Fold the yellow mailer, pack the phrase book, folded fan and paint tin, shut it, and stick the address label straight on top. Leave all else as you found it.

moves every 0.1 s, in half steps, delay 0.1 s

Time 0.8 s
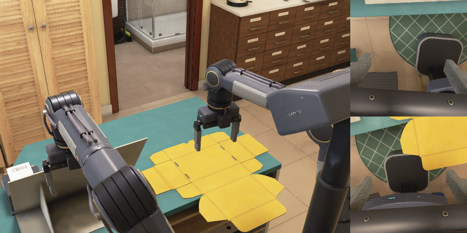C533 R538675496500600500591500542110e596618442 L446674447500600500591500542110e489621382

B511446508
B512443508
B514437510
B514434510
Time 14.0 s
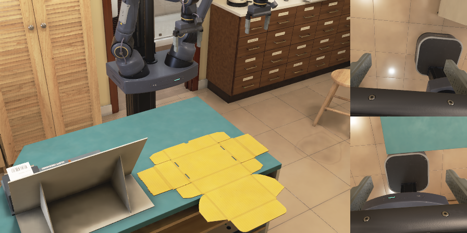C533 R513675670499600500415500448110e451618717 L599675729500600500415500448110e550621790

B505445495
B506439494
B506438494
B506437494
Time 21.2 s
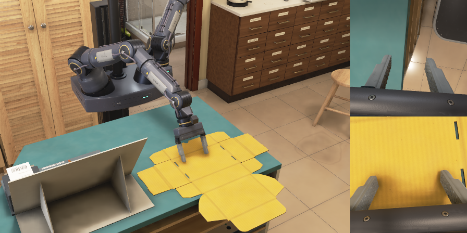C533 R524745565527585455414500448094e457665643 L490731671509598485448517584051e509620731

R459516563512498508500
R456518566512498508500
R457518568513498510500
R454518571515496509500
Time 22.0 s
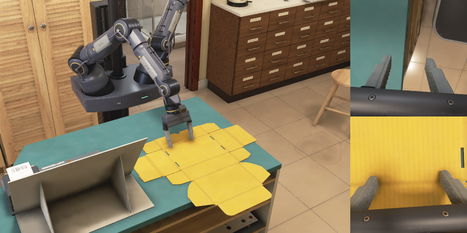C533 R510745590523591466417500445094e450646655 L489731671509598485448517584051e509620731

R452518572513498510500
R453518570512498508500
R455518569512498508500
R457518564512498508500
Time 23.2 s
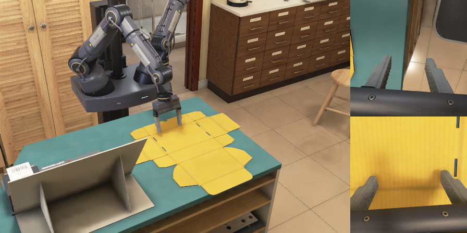C533 R499740605515597479418500443094e443637659 L489731671509598485448517584051e509620731

R551498405500504500500
R547500411499504498500
R529500444
hold
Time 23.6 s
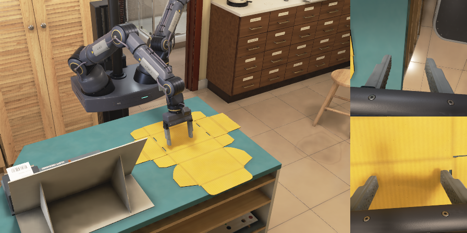C533 R511741583514597479416500446094e450652645 L489731671509598485448517584051e509620731

hold
hold
hold
hold
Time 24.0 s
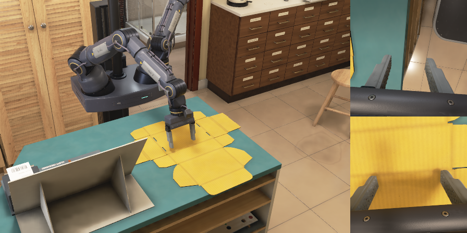C533 R512741581514597478416500446094e450654644 L489731671509598485448517584051e509620731

R501510508498502501500
R504520516
R505522511
R500518504
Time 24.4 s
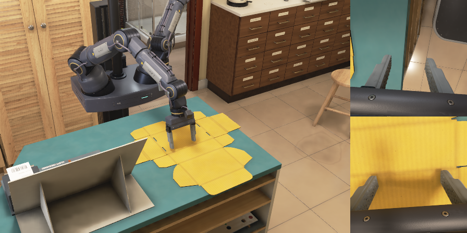C533 R513743583514596478416500446094e452655645 L489731671509598485448517584051e509620731

R498518501
R496516502
R489516511
R482516523
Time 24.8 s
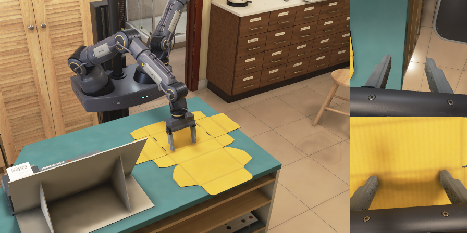C533 R513745583514596477416500446094e452656645 L489731671509598485448518584051e509620731

R469518544
R458518561503498503500e492464534
R453518568
R450518571
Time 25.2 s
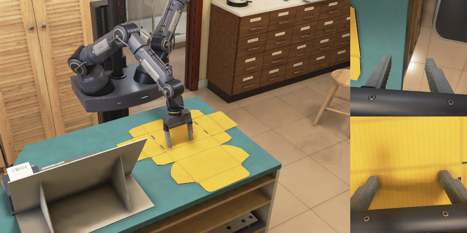C533 R509745590515596477416500446094e450649650 L489731671509598485448517584051e509620731

R448518572503498503500
R446518573
R444518574
R446518573503498503500 L498502501
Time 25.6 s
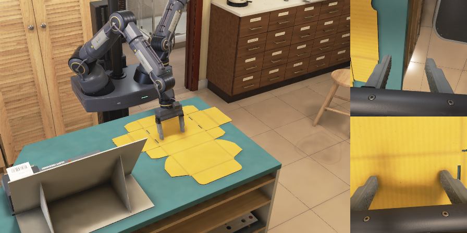C533 R500745604515596476417500445094e445639658 L489731671509598485448517584051e509620731

R449518569 L500516500
R451518564504498505500 L501532497
R453518559 L501542497
R458518550 L499538498
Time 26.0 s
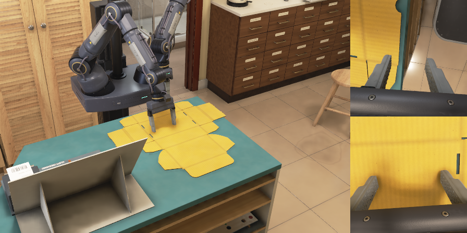C533 R491745617516596476417500444094e440632666 L490735671509598485448517584051e510620727

R473518533 L497522499
R482518519
L498500501
hold
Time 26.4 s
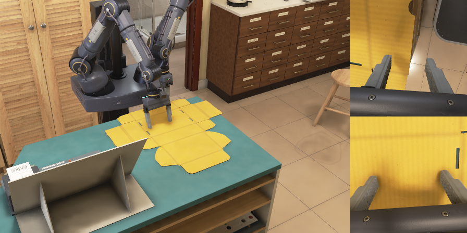C533 R487745622516596476418500443094e438630670 L490741670509599485448517584051e511621720

R491518508507498506500 L500500500
R495518504516498513500 L508508492
R498516501528500521500 L515520485501502497500
R501516497532500524500 L513524486
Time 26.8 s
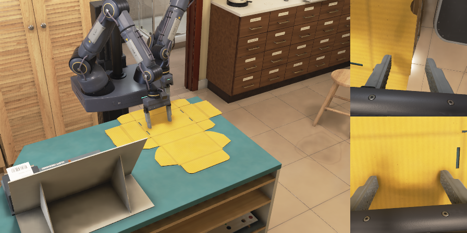C533 R487745622511598484418500443094e438632664 L491742669509598485448517584051e511623717

R501516497531500522500 L507524491500500500500
R499518498528500521500 L505520491
R497518499526500520500 L506514489
R497520499515500511500 L507504486
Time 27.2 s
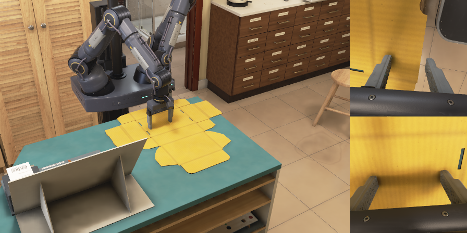C533 R487746622494599508418500443094e442639654 L493747667510598485449517584051e512624711

L509500485
L506490489
L505478491
L506468489
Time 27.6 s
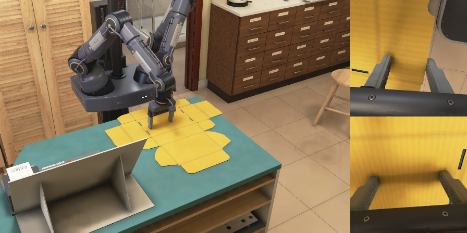C533 R487745622492599512418500443094e443640653 L494746665509599486448517584052e513624712

L506462484
L507460480
L509460475
L515462468501500502500
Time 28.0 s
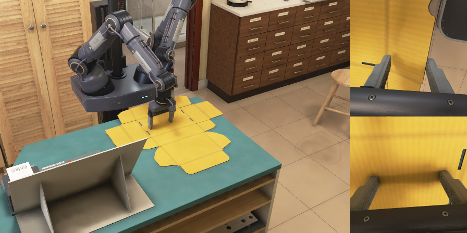C533 R487746622492599512417500444094e443640653 L496739663510599487449516584052e513623718

R496520502 L520464459504500505500
L525472450504500505500
L528480449503498503500
L529492451503498503500
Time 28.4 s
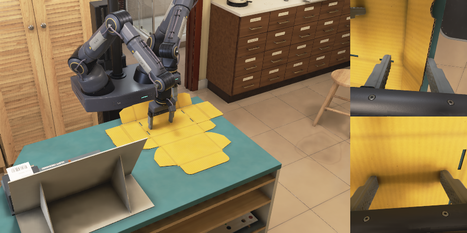C533 R487746622492599512417500444094e443640653 L500732655506599491448511585052e516624717

L528502453503500503500
L524510459
L521516463500500500500
L518518471
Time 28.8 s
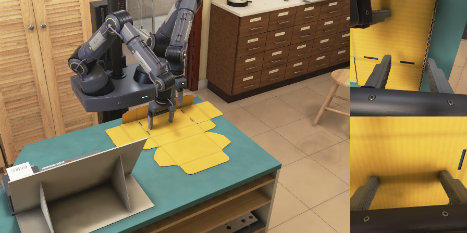C533 R487746622492599512417500444094e443640653 L505732647504600494448508585051e518627711

L513518479
L508514488
L503508492
R494514502 L499500498
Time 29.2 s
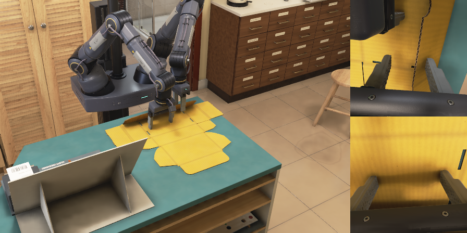C533 R487746622492599512417500444094e443640653 L508736642504600494448507585051e520630706

R496508500 L497492503
R500508494 L493482509
R506508484 L491476510
R516508467 L493474505
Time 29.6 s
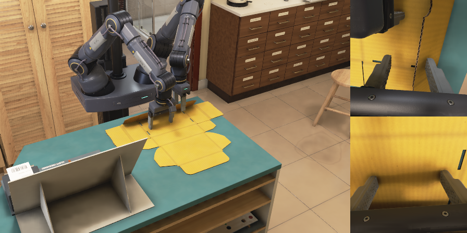C533 R488745621491599513417500444094e443641652 L508734643504600494448507585051e519629709

R525508452 L497476499
R530508444 L503470492
R530508444 L508466488
R524508455 L518460486
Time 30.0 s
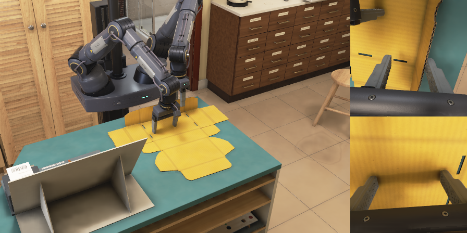C533 R493745612491599513418500443094e446647648 L508729643504600493448508585051e519628711

R518508466 L526458485
R509508481 L518472492
L506492498
hold
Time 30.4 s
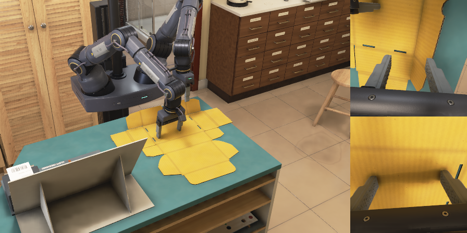C533 R497745605491599513418500443094e449653644 L512721640504600494448508585051e519627713

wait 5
L498500501
hold
hold
R510488472489502494500 L520500485496484502500
R524470444477504488500 L541500469493468503500
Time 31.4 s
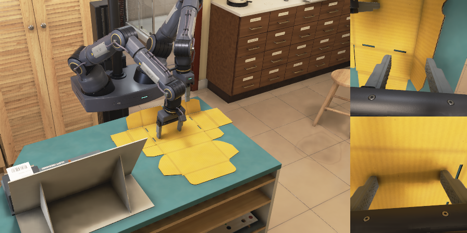C533 R497745605491599513418500443094e449653644 L512721640504600493448508585051e519627713

R538472421470508480500e505502507 L560500457492456506500
R545486407464508476500e512512503 L568500451490450507500
R550494398459508474500e514520496 L573500447488448507500
R549498399459510474500 L572502445488446507500
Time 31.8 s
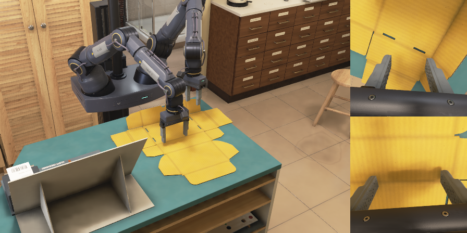C533 R505741589504600492415499447094e450653644 L525722630503599489424510565051e522630709

R541510411463508479500 L565506442488446507500
R533520430471506482500 L558510441488448507500
R520526459482504488500 L552516439489446509500
R503524486 L547520437489446509500
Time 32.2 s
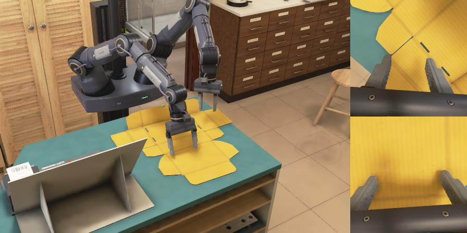C533 R515744569518592466412499453094e453660643 L540723617503598481404508528051e525636700

R496518500497500499500 L543522436489448509500
R496518500 L542524435489448509500
L544524434489448509500
L544524434487448510500
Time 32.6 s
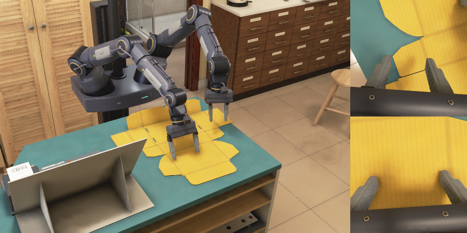C533 R516745568520590462412500453094e454661643 L550728603504597475401501487051e527645689

L542528435489450509500
L538534436491458508500
L525542446493474505500
L514544461496490502500
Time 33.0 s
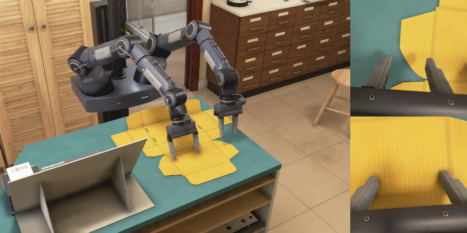C533 R516745568520590462412500453094e454661643 L561736587507595470414491450051e527663674

L504526479497498499500
L500508494
L500498500499500498500
hold
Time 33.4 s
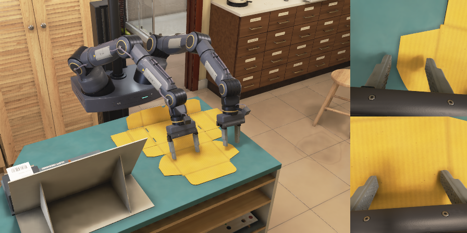C533 R516745568520590462412500453094e454661643 L562741583508595469415490448051e527668672

hold
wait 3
L497496499
hold
L498498501
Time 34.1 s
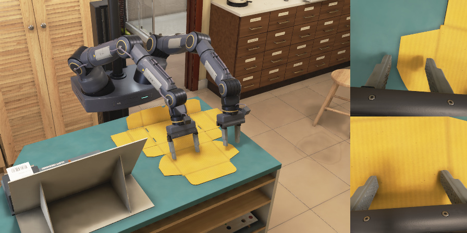C533 R516745568520590462412500453094e454661643 L562741583508595469415490448051e527668672

hold
hold
R496520500 L497512499
L497524499
L495522498
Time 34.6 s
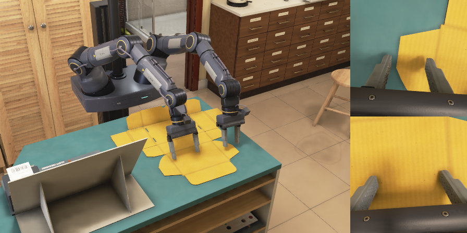C533 R516745568520590462412500453094e454661643 L562744583508595469415490448051e527669671

L492512497
L486504493
L483502492
L482500493
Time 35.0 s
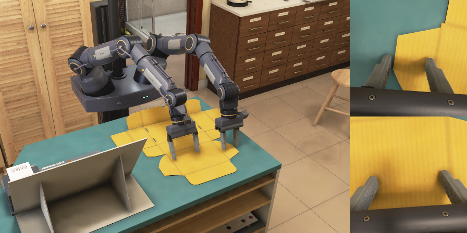C533 R516745568520590462412500453094e454661643 L560745582509595469415491448051e526669670

L484498494
L484492494
L484484494
L482478493
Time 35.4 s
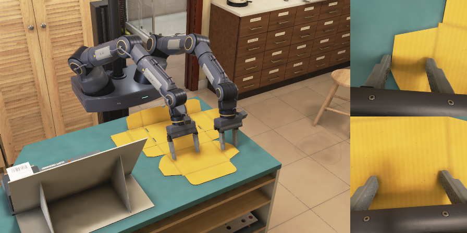C533 R516745568520590462412500453094e454661643 L560744582510595470415492447053e525669670

L479474492
L476474490500502504500
L476474490
L474476489
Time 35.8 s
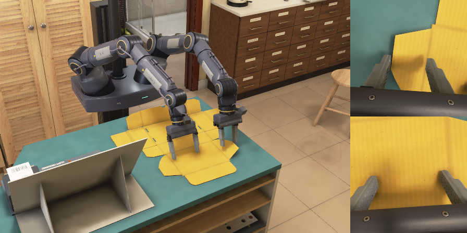C533 R515745567520590462412500453094e454661643 L559738581509595470415492448052e524667670

L476478490498500505500
L490484498493500514500
L507490506487500525500
L521504513482500534500
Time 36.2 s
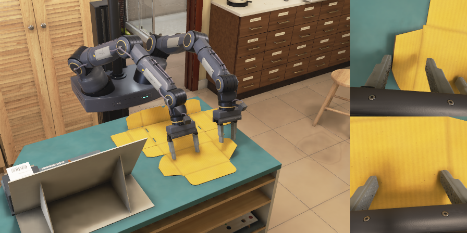C533 R515745567520590462412500453094e454661643 L558735581501594465416482448051e527667672

L527516517481500536500
L515528511482500534500
L500530500484502529494
L488514492483504527500
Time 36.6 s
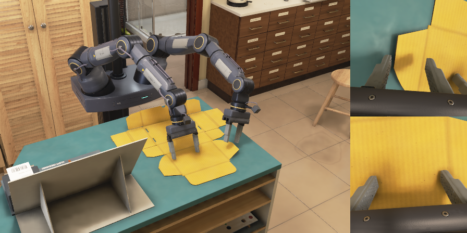C533 R515745567520590462412500453094e454661643 L561739583480587455423458452051e536672677

L485496489482506525481
L486488488480506526500
L480490484481508527476
L484504483484504524500
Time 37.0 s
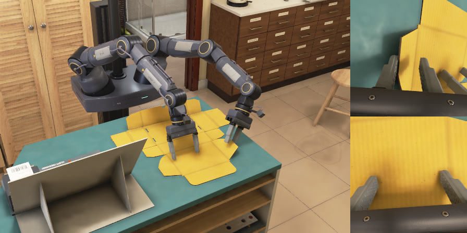C533 R515745567520590462412500453094e454661643 L559739580460572444433435464018e542684679

L489516483487502521491
L491516489
L491508495497500503491
hold
